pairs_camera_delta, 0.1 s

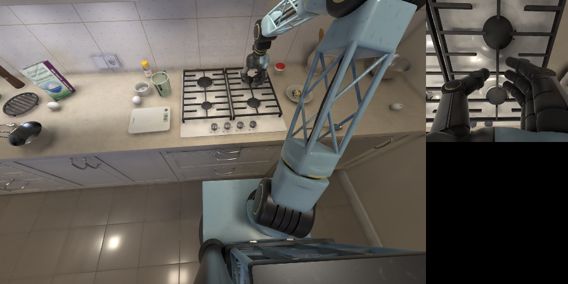R 228 -363 922, 1 39 92, 100 -4 0, 30, tips 0 -27 176, 30 25 178, 0 26 178, -30 25 178. Base. Camera 713, 0 -49 -87

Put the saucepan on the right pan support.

position x=-2 y=-5 z=-10 grip=+7 thumb thumb_x=+0 thumb_y=-5 thumb_z=+0 index index_x=+0 index_y=+5 index_z=+0 middle middle_x=+0 middle_y=+4 middle_z=+0 ring ring_x=+0 ring_y=+5 ring_z=+0 | base forward=+0 left=+0 turn_left=+0.0
